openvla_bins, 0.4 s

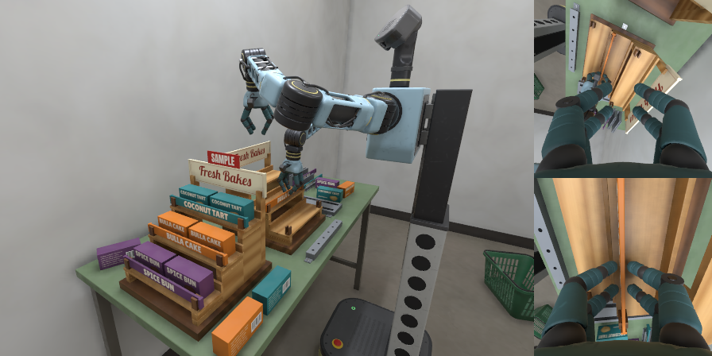R 96 47 1120, -6 93 35, -83 -24 50, 12, tips 19 -15 131, 19 13 130, -19 14 130, -19 -14 131. L -30 -172 932, 5 85 52, -98 -6 18, 28, tips 19 22 131, 19 -22 131, -19 -22 131, -19 22 131. Base. Camera 532, 0 -95 -31

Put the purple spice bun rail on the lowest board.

138 97 137 130 127 130 38 128 127 128 128 129 128 128 129 128 128 128 128 128 128 128 128 128 128 62 128 128 128 128 128 128 128 128 128 128 128 128 128 128 128
